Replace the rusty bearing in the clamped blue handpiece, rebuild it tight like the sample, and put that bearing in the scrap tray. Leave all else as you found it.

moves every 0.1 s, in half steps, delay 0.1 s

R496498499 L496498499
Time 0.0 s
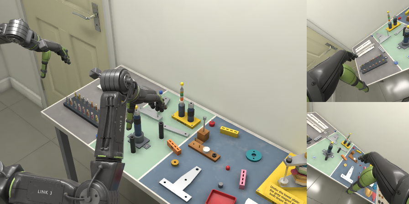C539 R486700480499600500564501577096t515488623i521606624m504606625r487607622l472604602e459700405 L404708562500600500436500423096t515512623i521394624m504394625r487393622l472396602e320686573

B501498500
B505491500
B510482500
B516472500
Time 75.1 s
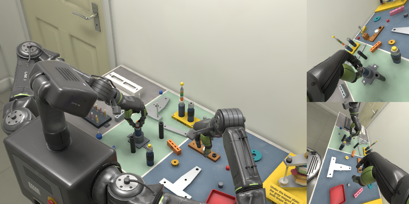C539 R532731474500600500461500592016t515525625i515568626m506543574r490540566l479539560e551709384 L477757537506600503408506461009t515466624i524442626m506441625r490459557l479460552e384693560

L496492499t501483494i497512495r499499499
L496488499t502480493i497513495m500510496
L498486499t502478491i497515494m500511494r500498499l500499500
L498484499t503477491m499512494
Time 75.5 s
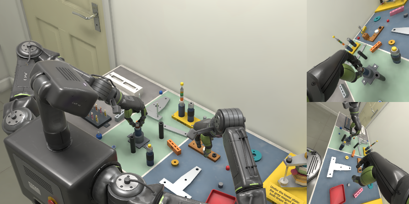C539 R532731474500600499461500592016t515525625i515568626m506543574r490540566l479539560e551709384 L477757537506600502408506461009t515466624i524442626m506441626r490458556l478459551e384692559

L496500499
hold
hold
hold
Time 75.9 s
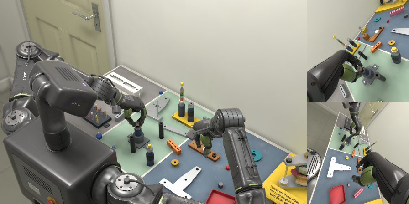C539 R532731474500600500461500592016t515525625i515568626m506543574r490540566l479539560e551709384 L477756537506600503408507461008t515465624i525443626m505442625r490457556l478458551e383692559

hold
hold
L498500499500490500500
L498498499500478500500
L498496499500474500500
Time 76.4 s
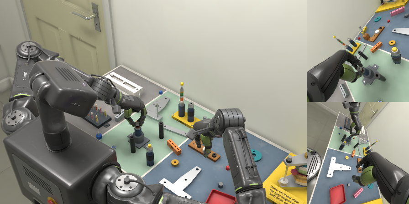C539 R532731474500600500461500592016t515525625i515568626m506543574r490540566l479539560e551709384 L477756537506600503409507459008t514465624i525443626m505442625r490457556l478458551e384692560

L498496499500468500500t504484494i497511495m500509496
L498496499500442500500t504485495i497511496e565490500
L499494497500416500500t504484495
L499494497502420501500m500508497e597486491
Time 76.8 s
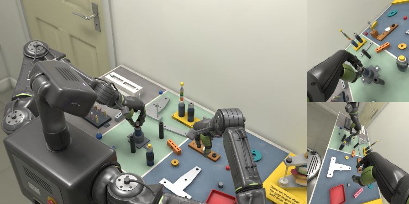C539 R532731474500600499461500592016t515525625i515568626m506543574r490540566l479539560e551709384 L477756537505600504425506434008t515466624i525443626m505442625r490457556l478458551e393692560

L499494497502444501500t503481493i496513495m500509496
L496494499500490500500t504478491i496514494m500510495
L496496499500534500500t504476490i496515494m500512494
L496494501500570500500e418502508
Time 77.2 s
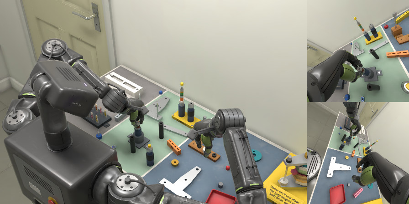C539 R532731474500600500461500592016t515525625i515568626m506543574r490540566l479539560e551709384 L478756537503600506455507411008t515466624i525443626m506442625r490457556l478458551e406690558

L496494501500590500500
L496492501501594498500
L496494501499590497500e417494491
L497494501499580497500
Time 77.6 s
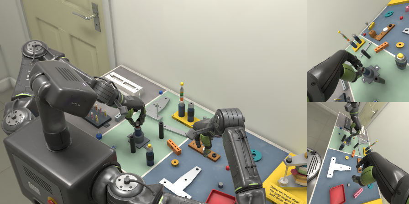C539 R532731474500600500461500592016t515525625i515568626m506543574r490540566l479539560e551709384 L477756537505600504413506452008t516465624i525442626m506442625r490457556l478458551e386693560

L498492499499568497500
L497492501499560497500
L497492501501558498500
L499492502501556498500t503478491i495517493
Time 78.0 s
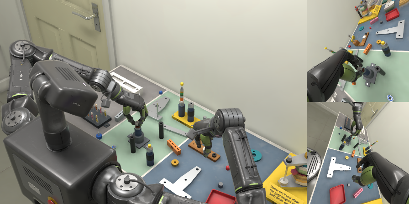C539 R532731474500600500461500592016t515525625i515568626m506543574r490540566l479539560e551709384 L477755537506600500400506502008t516465624i525442626m506442625r490457556l478458551e378690558

L499494502501544498500
L498494499501506498500
L496494499500468500500e500466492
L497494497499448502500t501477491i497517493m500510495e500470494
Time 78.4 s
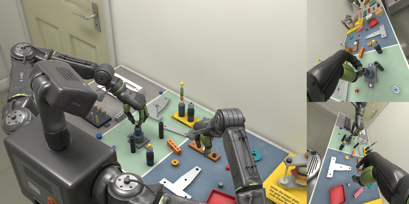C539 R532731474500600500461500592016t515525625i515568626m506543574r490540566l479539560e551709384 L477755537506600498404507528008t517466624i523442626m506443625r490457556l478458551e378693559

L497494497500444500500e497506501
L497494497500444500500e504532508
L497494497502444501500
L497494497502444501500
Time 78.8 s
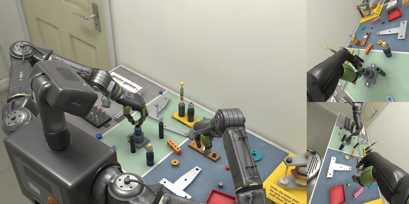C539 R532731474500600500461500592016t515525625i515568626m506543574r490540566l479539560e551709384 L477755537506600500401506489009t516466624i524442626m507442625r490457556l478458551e378693559

L499492497501460498500
L498494499
hold
hold
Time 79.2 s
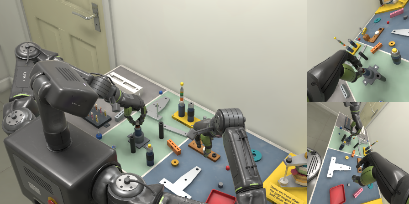C539 R532731474500600500461500592016t515525625i515568626m506543574r490540566l479539560e551709384 L477755537507600502408507462009t515466624i524442626m507442625r490457556l478458551e382694560

hold
L498498499
L498500499t501482493i498512495m499508496
Lt500494498i499504499m500503499
Lt500501500i500499500m500499500
Lt500503500i499496500m500496500
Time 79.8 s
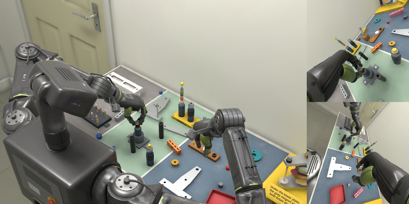C539 R532731474500600500461500592016t515525625i515568626m506543574r490540566l479539560e551709384 L477755537507600503408507462009t515466624i525442626m507442625r490457556l478458551e382694560

Lt500504500i500495500m500495500
Lt500510500i499488499m500489500r500502504l501502503
Lt500507500i499490499m500492500r500501503l500501503
Lt500503500i500495499r500502507l500501504
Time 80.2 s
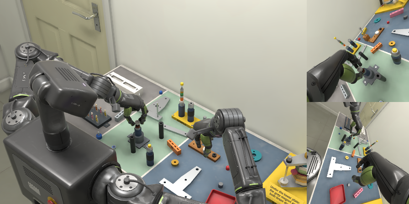C539 R532731474500600500461500592016t515525625i515568626m506543574r490540566l479539560e551709384 L477755537507600503408507462021t515472624i524436626m507436625r490457557l478458552e383694560

Lm500499500r500500504l500501502
Li500502500r500500504l501502504
Lm500501500r500500502
Lr500500502
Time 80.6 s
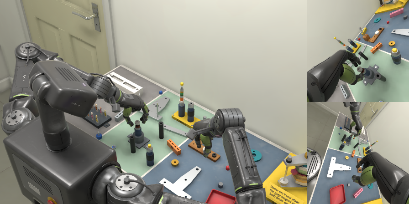C539 R532731474500600500461500592016t515525625i515568626m506543574r490540566l479539560e551709384 L477755537507600503408507462029t515475624i524431625m507431625r490459563l478460556e383694560

Ll500500502
Lr500501501
L498488499r500501501
L498476499
L500470500
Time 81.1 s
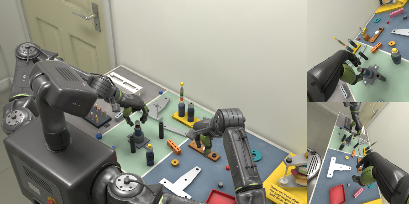C539 R532731474500600500461500592016t515525625i515568626m506543574r490540566l479539560e551709384 L477754537506600502408507462028t515475624i523431625m507432625r490460565l479461559e382693560

L500472500
L498482499
hold
hold
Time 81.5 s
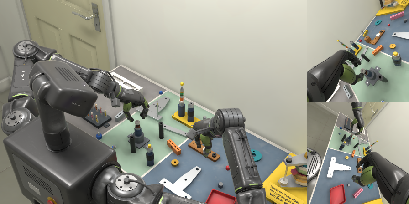C539 R532731474500600500461500592016t515525625i515568626m506543574r490540566l479539560e551709384 L478749537506600503408507462028t515475624i523431625m507432625r490460566l479461559e382691559

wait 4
L497504497
L495510496
L495518496
L497522497
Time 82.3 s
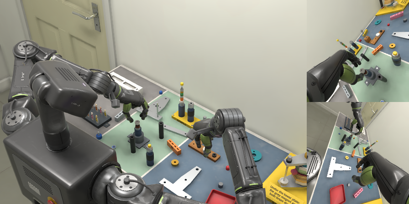C539 R532731474500600500461500592016t515525625i515568626m506543574r490540566l479539560e551709384 L477750537506600503408507462028t515475624i523431625m507432625r490460566l479461559e382692559

L496520499
L498514499
L498508499
hold
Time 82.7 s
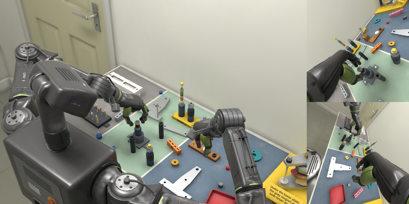C539 R532731474500600500461500592016t515525625i515568626m506543574r490540566l479539560e551709384 L477755536507600502408507462028t515475624i523431625m507432625r490460566l479461559e382694560

hold
Lt500496500i500504500m500505500
hold
Lt500496500i500504500m500505500
